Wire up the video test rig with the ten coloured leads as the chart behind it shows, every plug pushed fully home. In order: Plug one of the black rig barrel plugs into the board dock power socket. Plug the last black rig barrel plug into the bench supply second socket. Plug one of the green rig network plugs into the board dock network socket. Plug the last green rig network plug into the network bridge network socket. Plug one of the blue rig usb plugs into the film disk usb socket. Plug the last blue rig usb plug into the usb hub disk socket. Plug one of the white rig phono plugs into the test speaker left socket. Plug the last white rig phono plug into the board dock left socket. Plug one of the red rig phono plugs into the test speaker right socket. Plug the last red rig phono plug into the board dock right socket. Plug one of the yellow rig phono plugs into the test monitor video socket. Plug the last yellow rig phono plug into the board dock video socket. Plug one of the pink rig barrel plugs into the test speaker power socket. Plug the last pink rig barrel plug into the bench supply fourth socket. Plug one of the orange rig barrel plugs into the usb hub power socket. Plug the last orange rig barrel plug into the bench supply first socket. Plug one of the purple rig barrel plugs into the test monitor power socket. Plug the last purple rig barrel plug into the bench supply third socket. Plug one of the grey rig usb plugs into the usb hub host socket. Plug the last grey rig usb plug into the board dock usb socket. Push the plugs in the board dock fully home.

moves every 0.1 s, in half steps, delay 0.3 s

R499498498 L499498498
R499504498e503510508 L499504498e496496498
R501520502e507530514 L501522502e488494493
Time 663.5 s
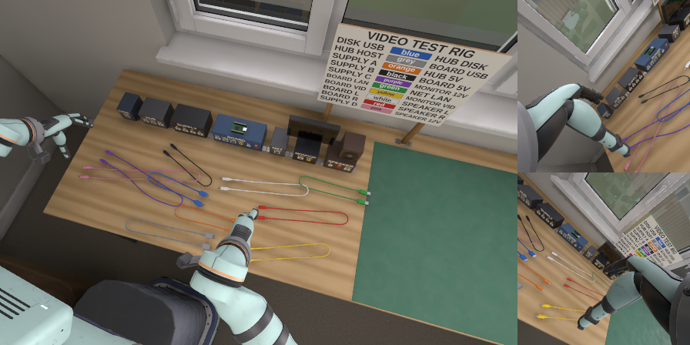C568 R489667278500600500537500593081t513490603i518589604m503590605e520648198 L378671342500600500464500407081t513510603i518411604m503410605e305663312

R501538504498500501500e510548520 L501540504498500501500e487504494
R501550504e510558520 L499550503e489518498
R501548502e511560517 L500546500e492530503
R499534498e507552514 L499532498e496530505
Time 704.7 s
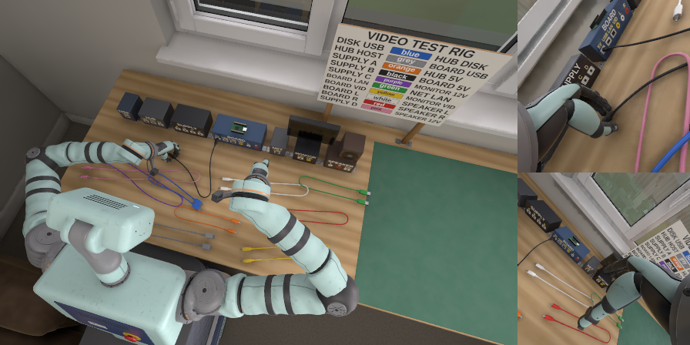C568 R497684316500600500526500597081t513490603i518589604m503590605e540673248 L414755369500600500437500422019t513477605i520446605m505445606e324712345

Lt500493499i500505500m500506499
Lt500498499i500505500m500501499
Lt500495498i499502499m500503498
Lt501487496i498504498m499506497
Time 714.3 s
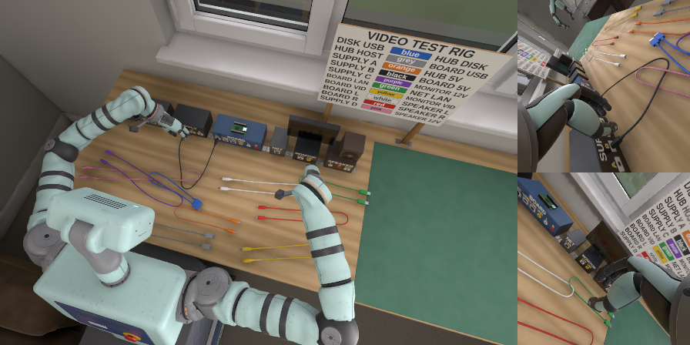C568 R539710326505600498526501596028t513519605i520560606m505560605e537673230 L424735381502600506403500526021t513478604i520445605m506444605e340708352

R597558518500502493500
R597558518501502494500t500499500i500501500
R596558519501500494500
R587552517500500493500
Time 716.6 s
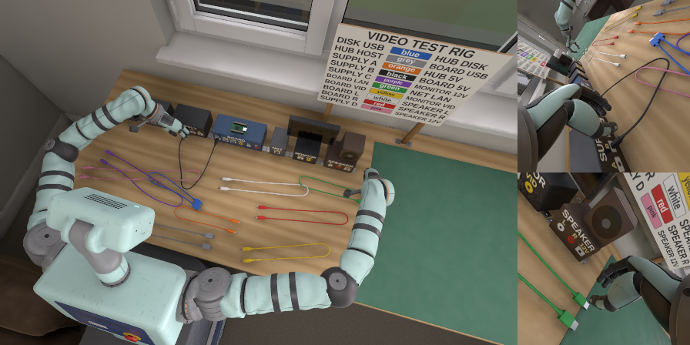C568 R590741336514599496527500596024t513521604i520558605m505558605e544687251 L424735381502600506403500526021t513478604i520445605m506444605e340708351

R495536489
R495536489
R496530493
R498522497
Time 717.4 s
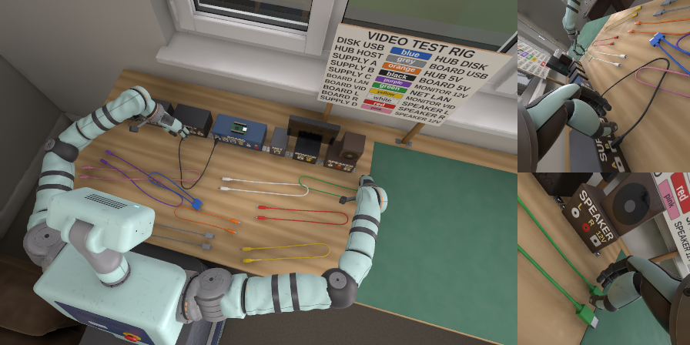C568 R589753334514599496527500596024t513521604i520558605m505558605e544690250 L424735381502600506403500526021t513478604i520445605m506444605e340708351

R497500499
hold
hold
hold
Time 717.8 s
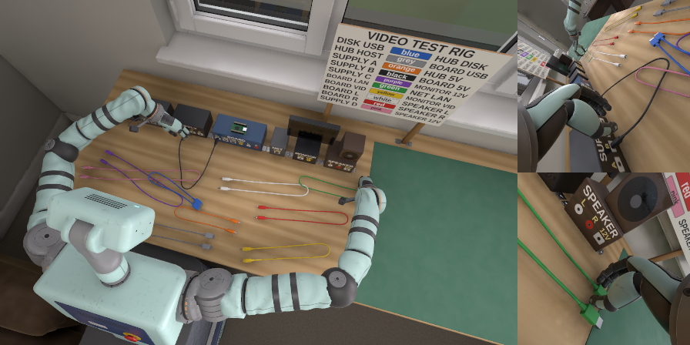C568 R589755334514599496527500596024t513521604i520557605m505558605e544690251 L424735381502600506403500526021t513478604i520445605m506444605e340708351

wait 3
Rt500505500i500496500m500495500
hold
Ri500496500m500495500
Rt500504500i500495500m500495500
Rt500504500m500495500
Ri500495500m500497500
Rt500499500i500495500m500500499
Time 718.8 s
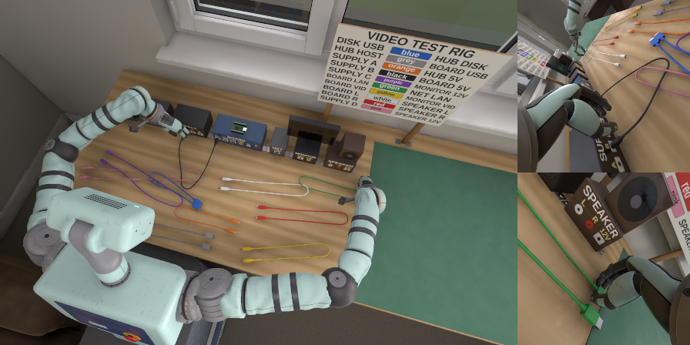C568 R589755334514599496527500596015t513526604i520554605m505553605e544690251 L424735381502600506403500526021t513478604i520445605m506444605e340708351

Ri500495500
Rt500505498i500498499m500496498
Rt501514496i499496498m500492498
Rt502521493i498493496m499489496
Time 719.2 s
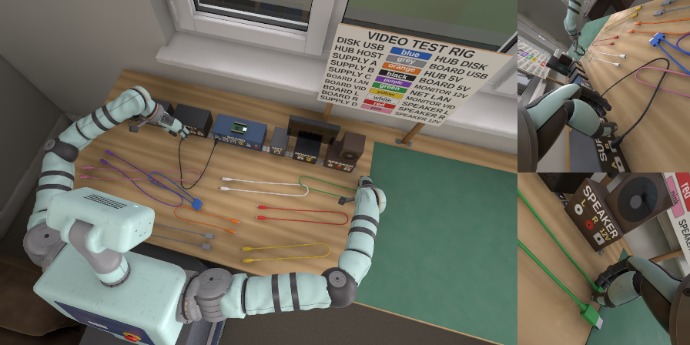C568 R589754334514599496527500596012t513526605i520549606m505551606e544690251 L424735381502600506403500526021t513478604i520445605m506444605e340708351

Rt502521492i498491496m499489495
R496486498t502520493
R496466498t502520492i499492497
R482450502500494500500
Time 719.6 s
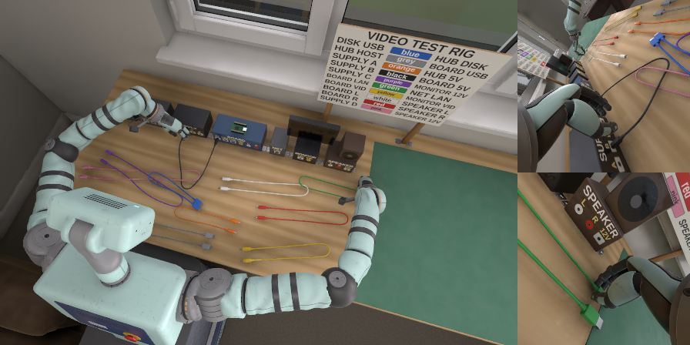C568 R589755334514599496527500596008t513528604i520548605m505550605e544690251 L424735381502600506403500526021t513478604i520445605m506444605e340708351

R456442510500486500500
R429444515500474500500
R408454520500464500500
R395458526500460500500
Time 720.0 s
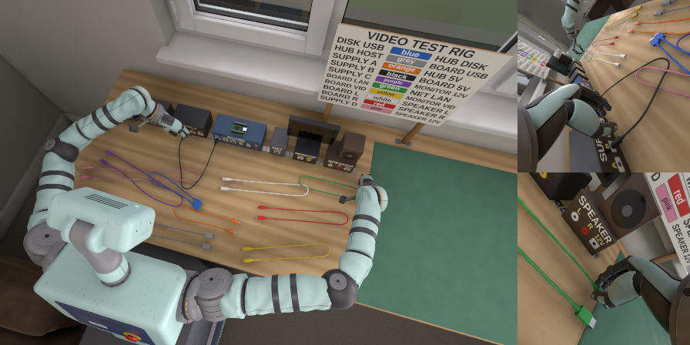C568 R587747335515599496524500597007t513529604i520548605m505550605e544687248 L424735381502600506403500526021t513478604i520445605m506444605e340708351

R390460526500458500500
R389462524501458502500
R390464526501458502500
R389468527500456500500
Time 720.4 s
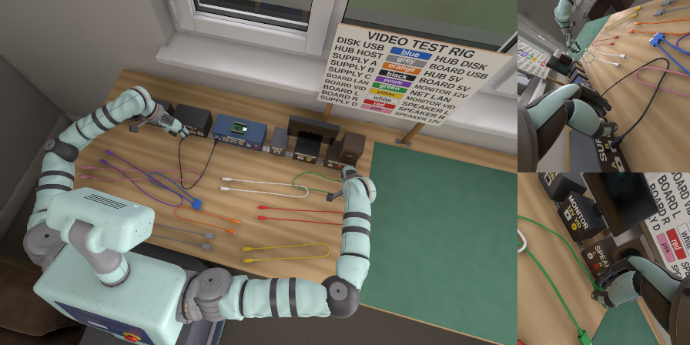C568 R566738340516599500497500600007t514529604i520548605m505550605e543683246 L424735381502600506403500526021t513478604i520445605m506444605e340708351

R386474527498456501500
R386480527499456503500e501512542
R384488528501454502500e500512548
R384496528500454500500
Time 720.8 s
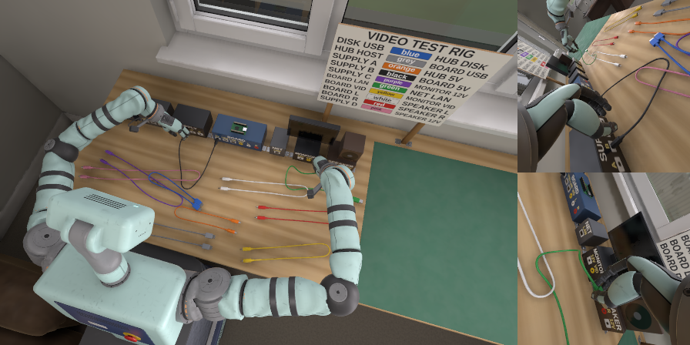C568 R542731345516599506466500594007t514529604i520548605m505550605e543684249 L424735381502600506403500526021t513478604i520445605m506444605e340708351

R386502527500456500500
R388510526501458502500
R388518526501458502500
R389522524501456502500
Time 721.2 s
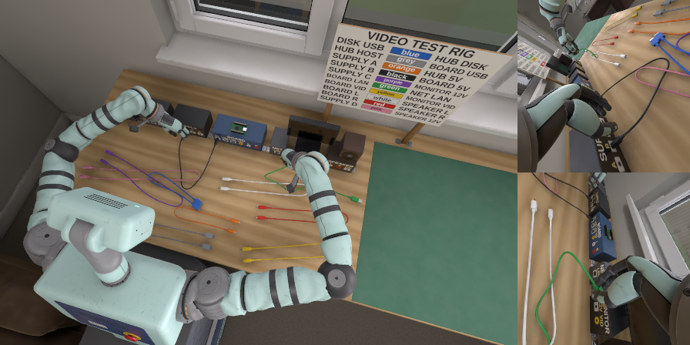C568 R517730352513599510436500577007t514529604i520548605m505550605e543687260 L424735381502600506403500526021t513478604i520445605m506444605e340708351

R390524526500458500500e475530583
R392524525500458500500
R394524524503460501500
R408526524503464501500
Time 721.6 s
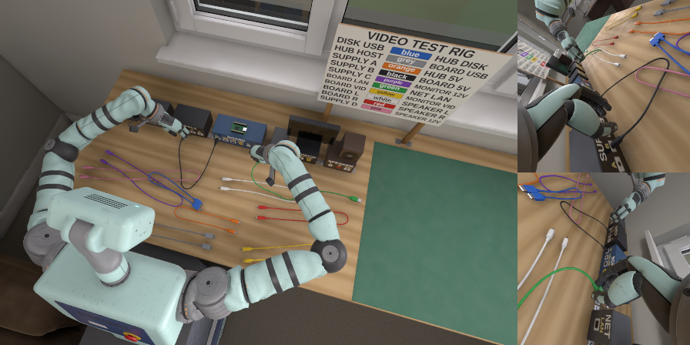C568 R492735357508599514414500552007t514529604i520548605m505550605e539693277 L424735381502600506403500526021t513478604i520445605m506444605e340708352

R430530524500472500500
R456534524500482500500
R483534521
R499524513503498501500
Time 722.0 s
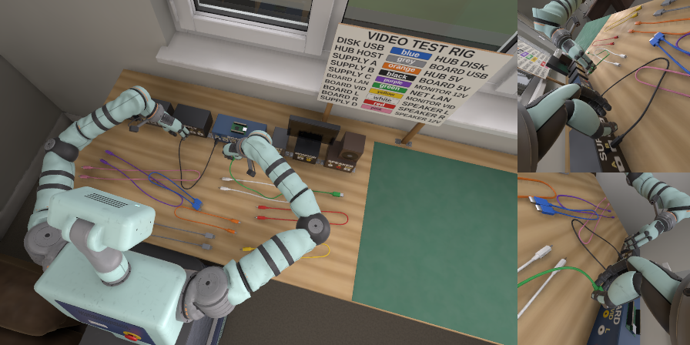C568 R473740362505599516404500528007t514529604i520548605m505550605e532699289 L424735382502600506403500526021t513478604i520445605m506444605e340708352

R502510503
hold
hold
hold
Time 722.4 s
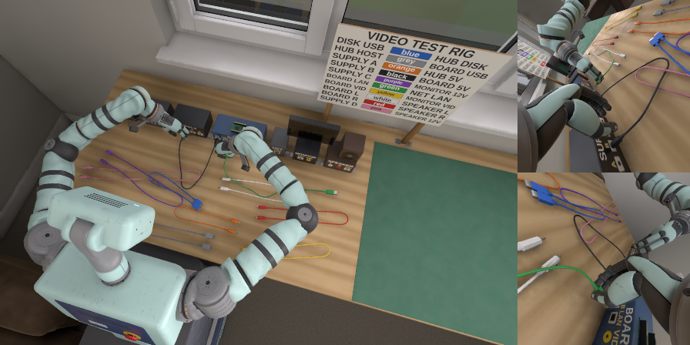C568 R467748367503599517402500519007t514529604i520548605m505550605e527705296 L424736382502600506403500526021t513478604i520445605m506444605e340708352

hold
hold
hold
R499496498
hold
R502496499
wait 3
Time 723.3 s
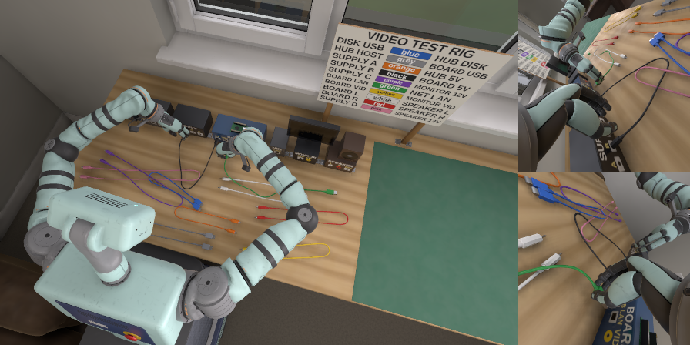C568 R467748367503599517402500519007t514529604i520548605m505550605e528705296 L424735381502600506403500526021t513478604i520445605m506444605e340708352

R503500508500496500500
R508502519502492499500
R510502522501492497500
R508500519501494497500
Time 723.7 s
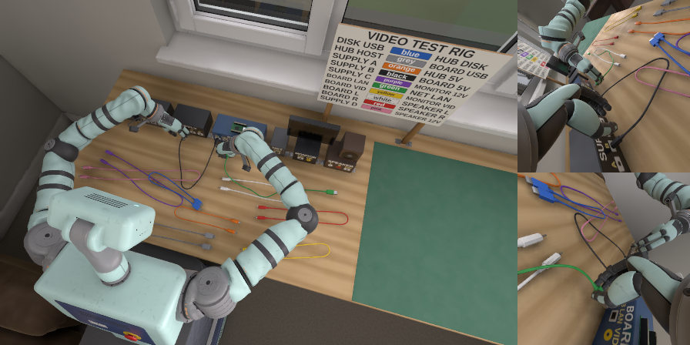C568 R468748368503599517402500518007t514529604i520548605m505550605e527705296 L424735381502600506403500526021t513478604i520445605m506444605e340708352

R505496516502496499500
R502496511
R503496508
R502496506
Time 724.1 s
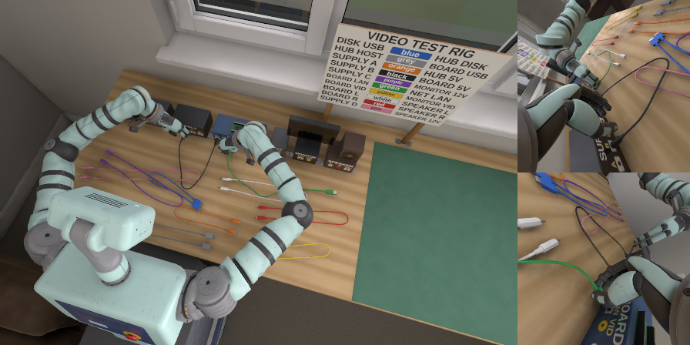C568 R470749373503598517401501513007t514529604i520548605m505550605e524706300 L424736382502600506403500526021t513478604i520445605m506444605e340708352

hold
hold
hold
hold
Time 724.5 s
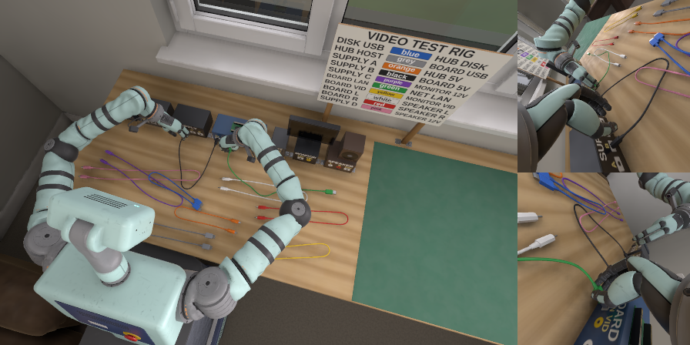C568 R470749375503598518401501513007t515529604i521548605m505550605e523706301 L424735381502600506403500526021t513478604i520445605m506444605e340708352

hold
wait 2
R500498493
R497498485
R498496489
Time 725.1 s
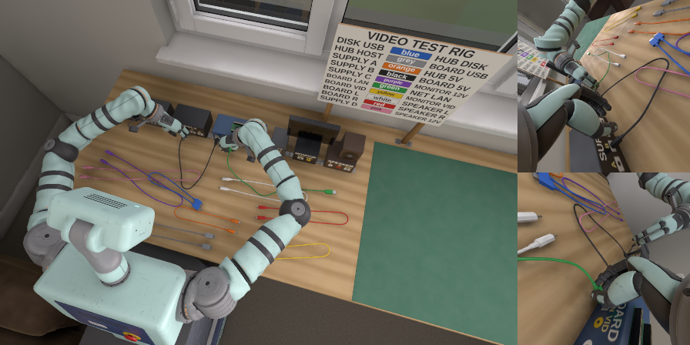C568 R470749375503598518401501513007t515529604i521549605m505550605e523706301 L424735381502600506403500526021t513478604i520445605m506444605e340708352

R502492499
R503494505
R502496506
R502498506
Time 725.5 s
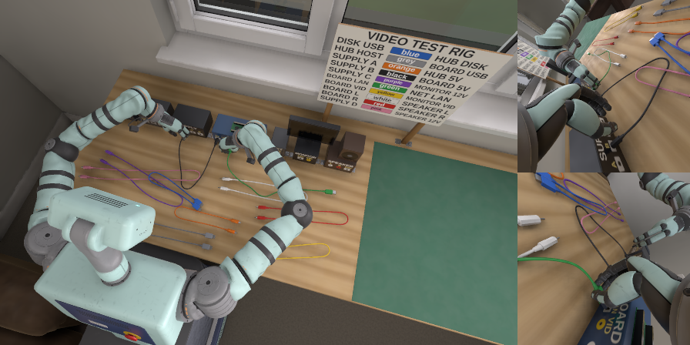C568 R470749373503598518401501513007t515529604i520548605m505550605e524706300 L424735381502600506403500526021t513478604i520445605m506444605e340708352

R502498506
hold
R502498503
hold
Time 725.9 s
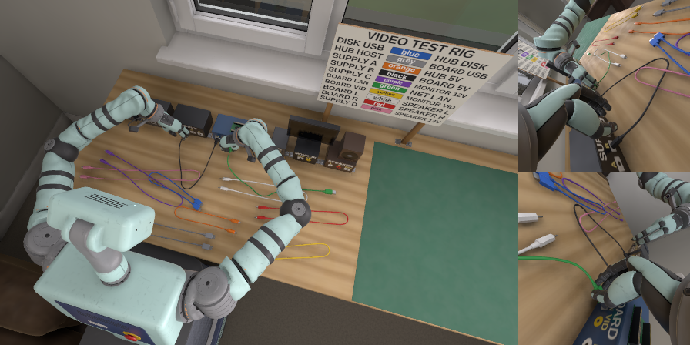C568 R470748375503598518401501513007t516529604i521549605m505550605e523706301 L424735381502600506403500526021t513478604i520445605m506444605e340708352

hold
hold
hold
hold
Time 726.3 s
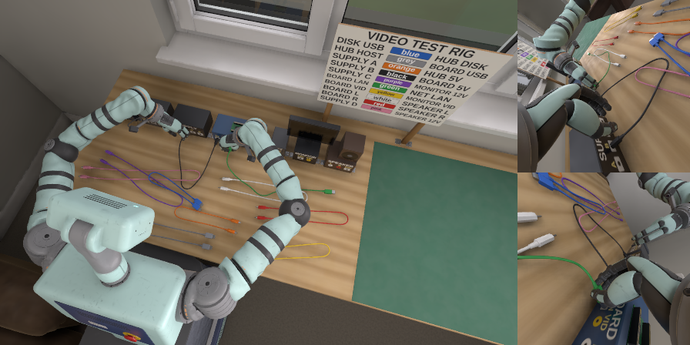C568 R470748375503598518401501513007t516530604i521549605m505550605e523706301 L424735381502600506403500526021t513478604i520445605m506444605e340708352

R500498493e500494500
R497498485501500502500
R500500488509492506500
R505500497514484510500
R504498502509488506500
R502498506
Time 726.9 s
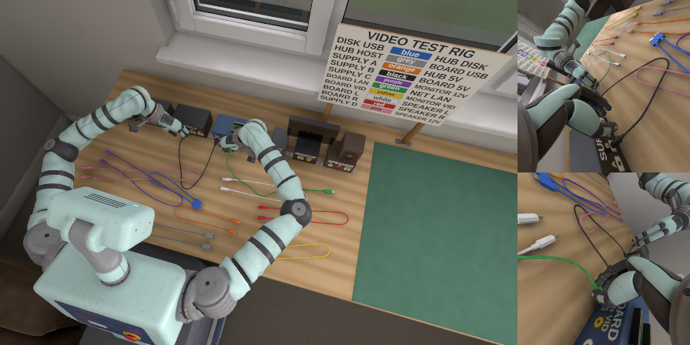C568 R470748374503598518401500513007t515530604i521549605m505550605e524705300 L424736382502600506403500526021t513478604i520445605m506444605e340708352

R500496507
R502496506
R503498505
hold
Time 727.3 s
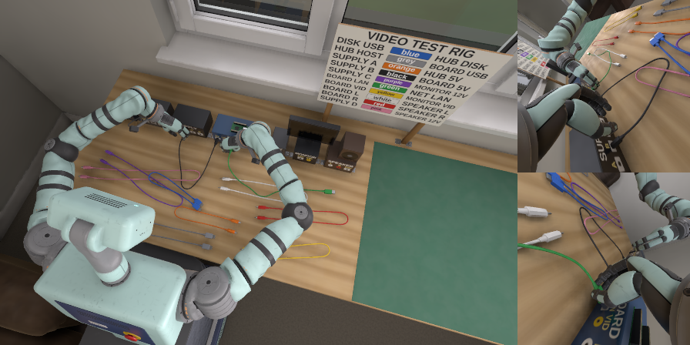C568 R470749374497597524400495505007t516530604i521549605m505550605e524708299 L424735381502600506403500526021t513478604i520445605m506444605e340708352

hold
hold
hold
hold
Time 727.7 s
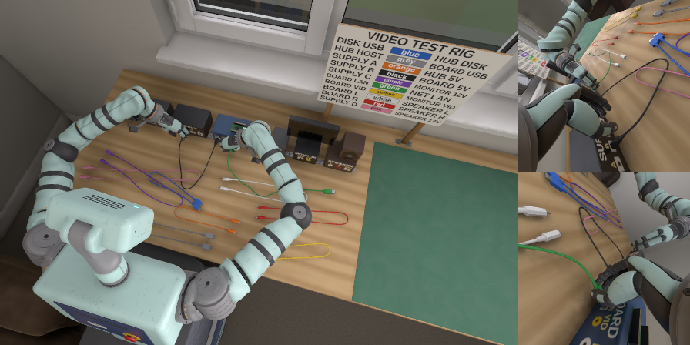C568 R470749375496597524400495505007t517530604i521550605m505550605e524709299 L424735381502600506403500526021t513478604i520445605m506444605e340708351

hold
R499498496
R497498488
R495500492
R497500499
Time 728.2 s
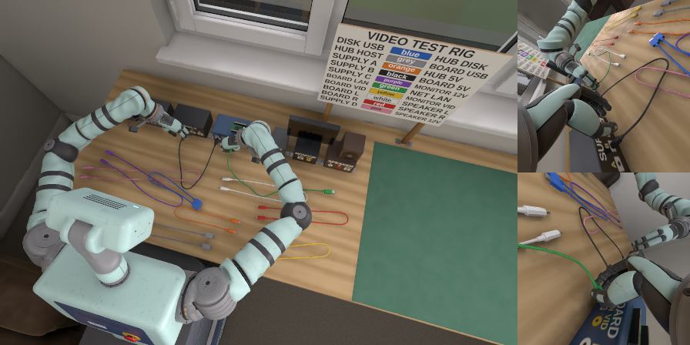C568 R470749374497597524400495505007t516530604i521550605m505550605e524709299 L424735381502600506403500526021t513478604i520445605m506444605e340708352

R498498504
R499496506
R502496506
R502496506
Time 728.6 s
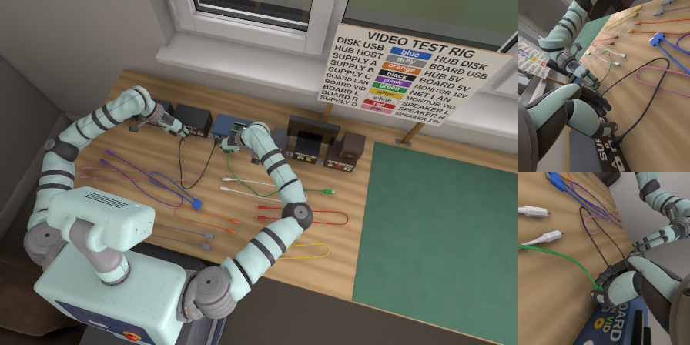C568 R470749374497597524400495505007t516530604i521549605m505550605e524709299 L424735381502600506403500526021t513478604i520445605m506444605e340708352

hold
hold
hold
hold
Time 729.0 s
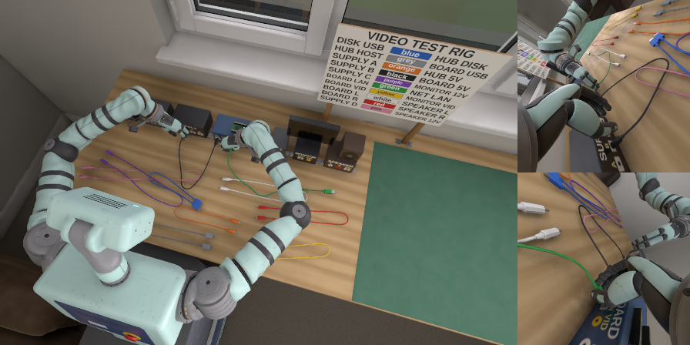C568 R470749376497597524400495505007t516530604i521549605m505550605e523709300 L424735381502600506403500526021t513478604i520445605m506444605e340708352

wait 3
R505496504
R507496507
R507496507
R508496509
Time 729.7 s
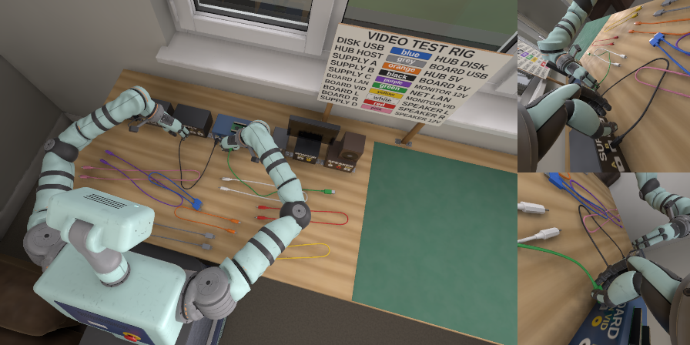C568 R470749376497597524400495505007t516530604i521549605m505550606e523709300 L424735381502600506403500526021t513478604i520445605m506444605e340708351

R508498512
R506498513
R508498512
R510498508
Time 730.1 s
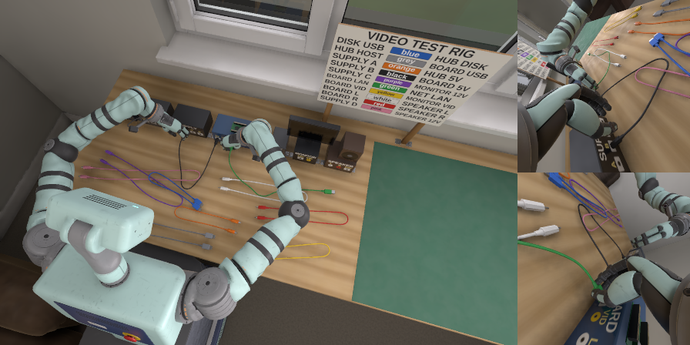C568 R471749377496597523400495504007t516531604i521550605m505551606e522709301 L424735381502600506403500526021t513478604i520445605m506444605e340708352

R506496506
R503494508
R501496509
R501500509
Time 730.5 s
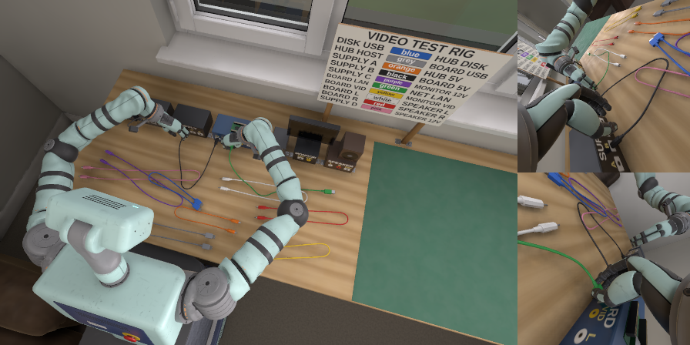C568 R471749378496597524400495504007t516532603i521551606m505552606e522709301 L424735381502600506403500526021t513478604i520445605m506444605e340708352

R504504507
R507504507
R508502509
R508500509
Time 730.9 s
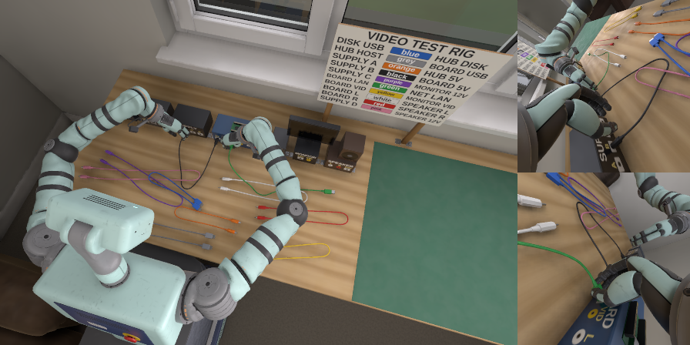C568 R471749378496597524400495504007t517531603i522551606m505551606e521709302 L424735381502600506403500526021t513478604i520445605m506444605e340708352

R505498504
R501498497
hold
R500498500
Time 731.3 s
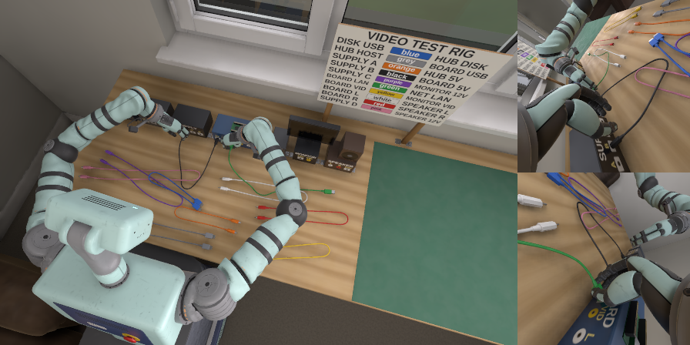C568 R471749378496597524400495504007t517532603i522551606m505552606e521709302 L424735381502600506403500526021t513478604i520445605m506444605e340708352

hold
hold
hold
hold
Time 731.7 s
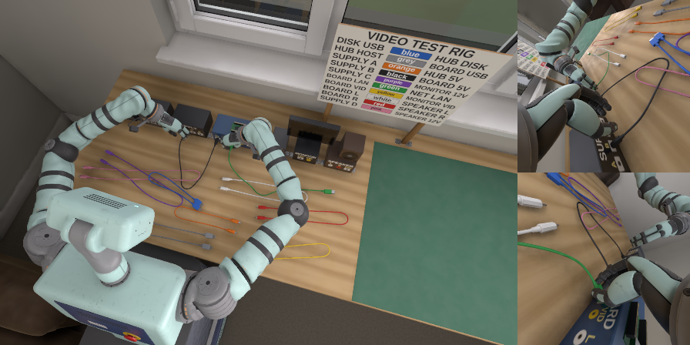C568 R471749378497597524400495505007t516531603i521551606m505551606e522709301 L424735381502600506403500526021t513478604i520445605m506444605e340708352

hold
Rt498515494i497490496m500489495
Rt497505498i498497498m500496497
Rt497494501i499504500m500504499
Rt497490501i500507500m500506500
Rt496489501i500507500m500506500
Rt498493500i499506500
Rt499498500i499503500
R499496496i499500500
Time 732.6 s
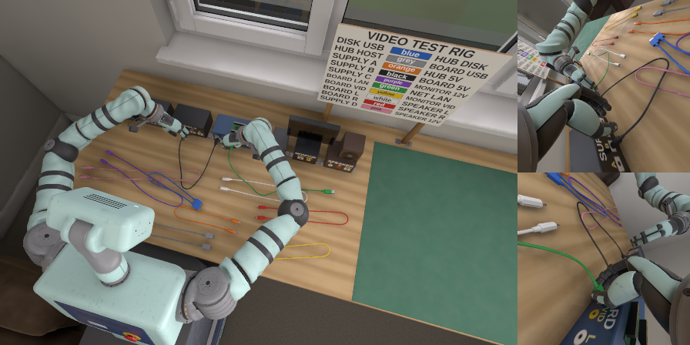C568 R471749378497597524400495505018t514525604i521555605m506556605e522709301 L424735381502600506403500526021t513478604i520445605m506444605e340708352

R498486494i500499500m500499500
R496466493500502500500
R487452484493510500500
R474446471480520499500
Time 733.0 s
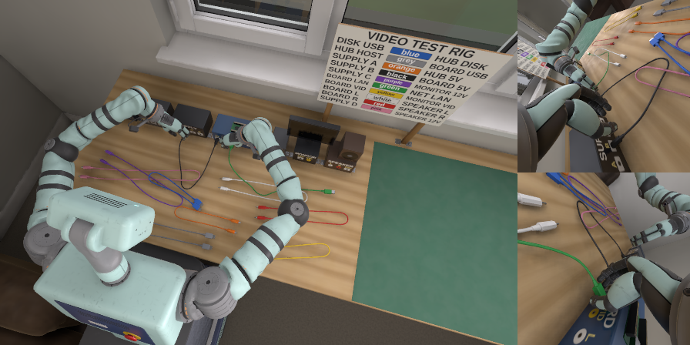C568 R471749378497597524400495505025t513521604i520559605m506558605e522709301 L424735381502600506403500526021t513478604i520445605m506444605e340708352

R469448468476526499500
R471458471477524498500e494458506
R481474479484516498500e494470506
R491488489
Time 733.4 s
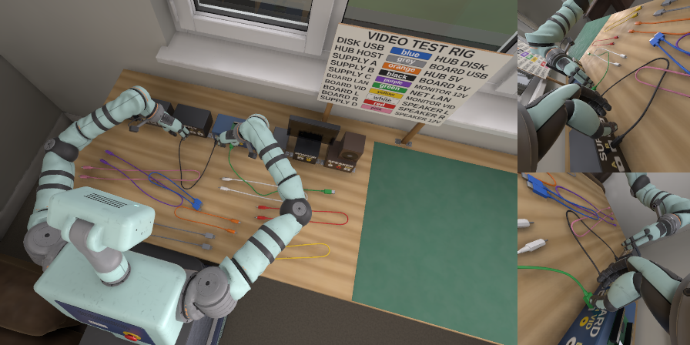C568 R468739374500599515401497516024t512521604i520558605m506557605e523701301 L424735381502600506403500526021t513478604i520445605m506444605e340708351

R498496497498502501500
hold
hold
hold
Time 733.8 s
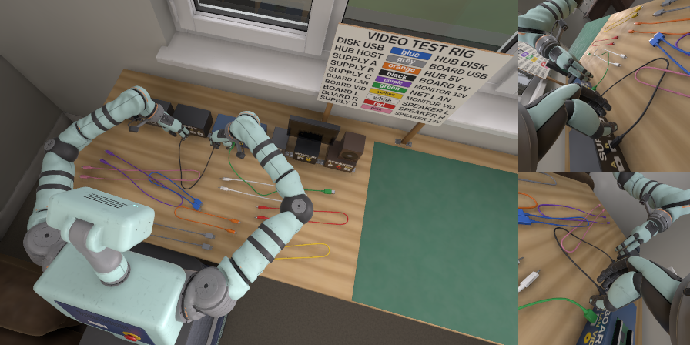C568 R464735370502600506403500526024t512521604i520558605m506557605e523696301 L424736381502600506403500526021t513478604i520445605m506444605e340708352

hold
hold
R520498490500508500500
R543500482502518499500
R565500472502528499500
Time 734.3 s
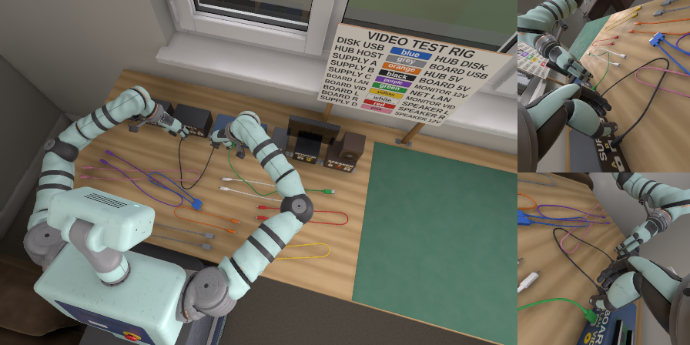C568 R464735370501600506404500526024t512521604i520558605m506557605e523696301 L424735381502600506403500526021t513478604i520445605m506444605e340708352

R582502465502536499500
R596504461502544499500
R607504459502548499500
R610504457501548497500e534476413
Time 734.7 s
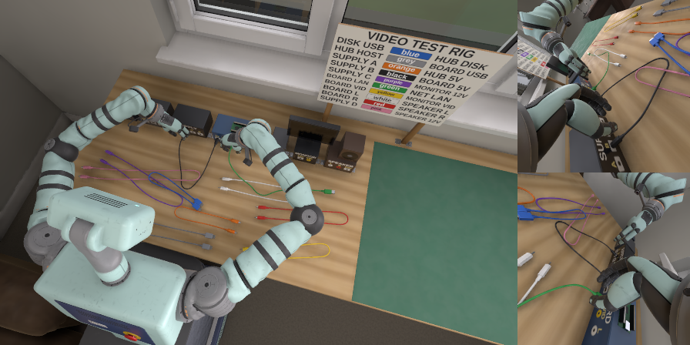C568 R478736365503600507411500546024t512521604i520558605m506557605e533695289 L424735381502600506403500526021t513478604i520445605m506444605e340708352

R609504455502548496500
R609504455502548496500
R610504457501548497500
R610504459501548497500
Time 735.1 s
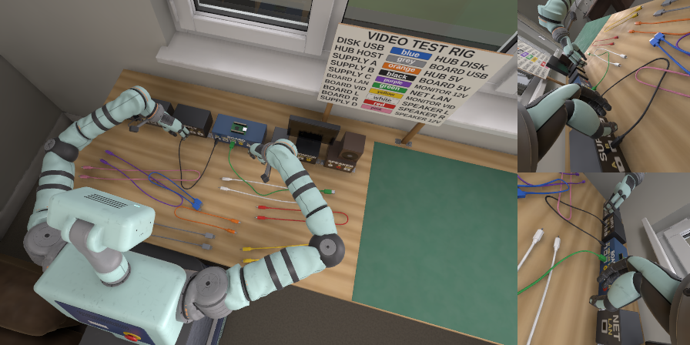C568 R503737356507600507434500575024t512521604i520558605m506557605e541689268 L424735381502600506403500526021t513478604i520445605m506444605e340707351

R609504458499548496500
R609504458499548496500
R606504457501548494500
R599502462501544494500
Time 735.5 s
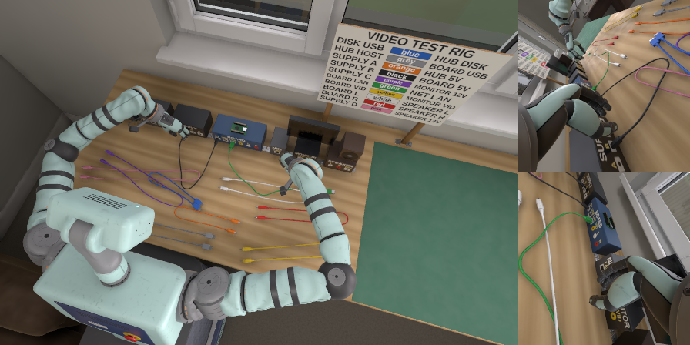C568 R528739347511599504466500594024t512521604i520558605m506557605e543685252 L424736381502600506403500526021t513478604i520445605m506444605e340708351

R585500466501538497500
R565500475501530497500
R546500482501522497500
R522498490
